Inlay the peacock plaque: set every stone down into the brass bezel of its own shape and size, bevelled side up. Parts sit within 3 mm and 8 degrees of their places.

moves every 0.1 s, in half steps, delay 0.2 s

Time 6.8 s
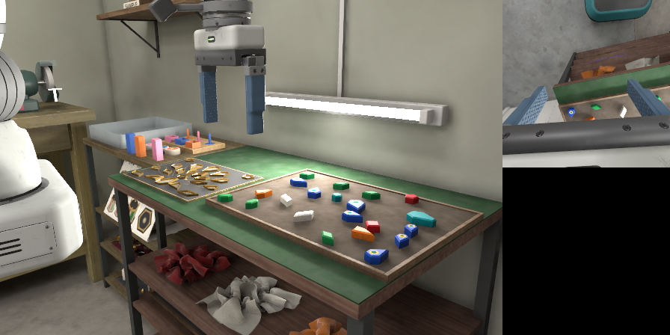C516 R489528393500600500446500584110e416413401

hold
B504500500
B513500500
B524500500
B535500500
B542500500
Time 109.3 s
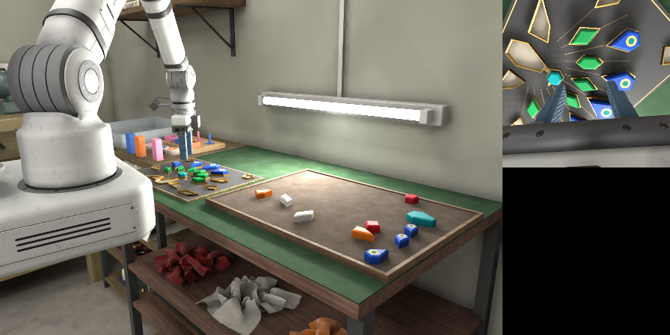C516 R451577550500600501512499599056e438445494

R569500399500520500500
R570500400499520498500
R570500400499522498500
R568500402499522498500
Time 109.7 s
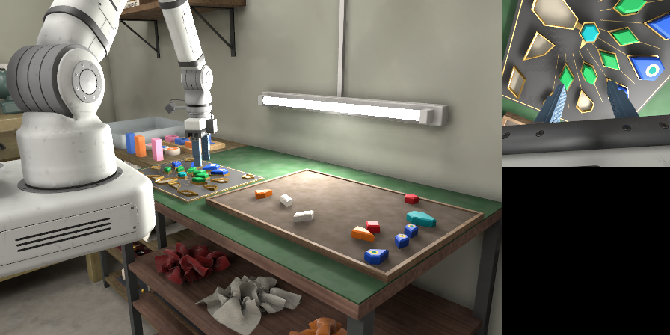C516 R465577530500600501526500596056e447439485

R567500400498522501500
R570500400498522501500
R569500399500522500500
R569500399499520498500
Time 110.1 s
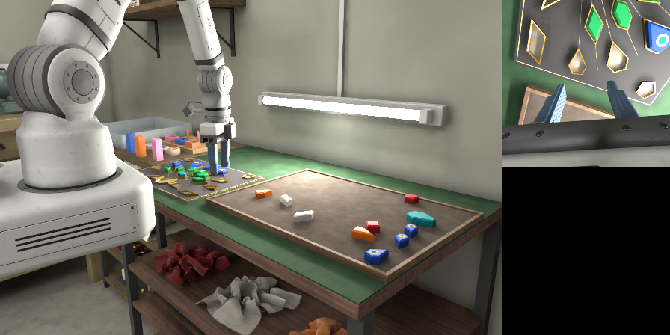C516 R478577510500600500540500591056e456435475

R567500400499520498500
R570500400499522498500
R569500399500522500500
R570500400500522500500
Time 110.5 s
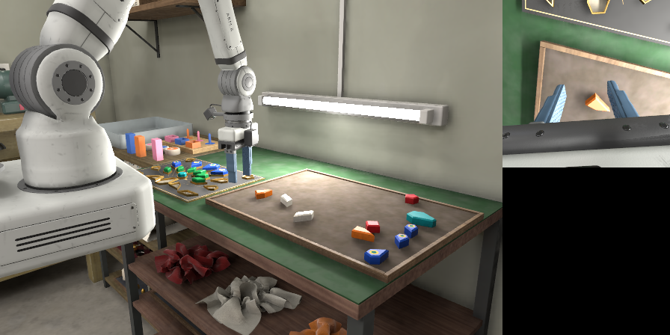C516 R492577490500600500553500585056e466433464

R570500400497522499500
R570500400497522499500
R569500399499520498500
R569500399499520498500
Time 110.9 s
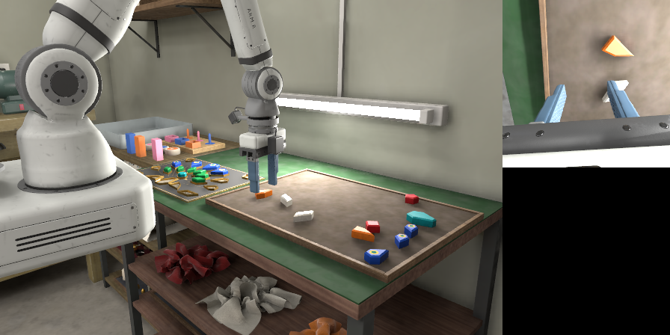C516 R505577470499600501566500575056e475433452

R569500399499522498500
R570498400498522501500
R570498400498522501500
R569500399499522498500
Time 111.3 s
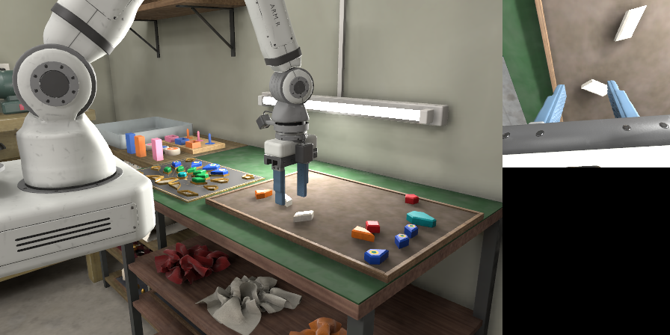C516 R519577450500600501576500565056e482434439

R567500400499522498500
R569500399499520498500
R567500400498520501500
R564504407500522500500
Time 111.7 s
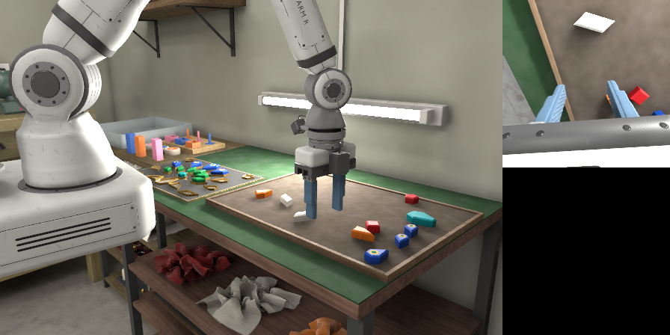C516 R532577431500600501585500552056e488437426

R556506420499522498500
R541512440499518498500
R525516463497514499500
R512516482500510500500
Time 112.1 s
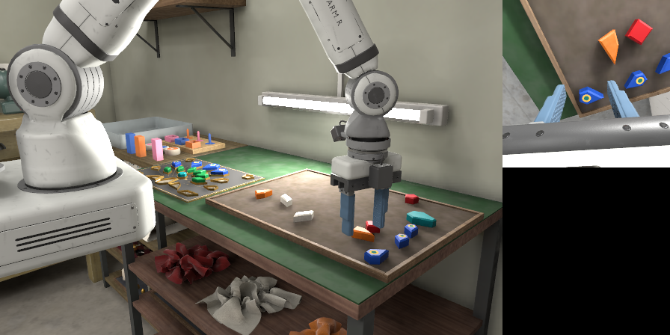C516 R545578412500600501592500539056e493442415

hold
R502502499
hold
hold
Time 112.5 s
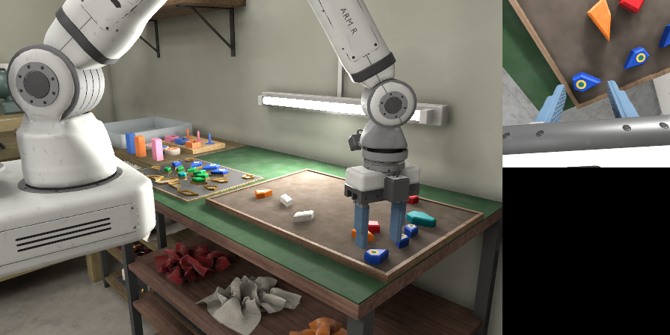C516 R548581407499600501595500532056e496445412

R500514500
R500528500497500499500
R500532500
R499524503
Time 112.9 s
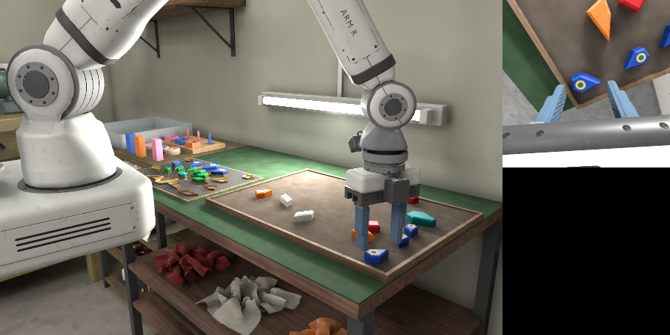C516 R548582407500600501595500532056e497446412

R498512501
hold
hold
R500498500500500500475
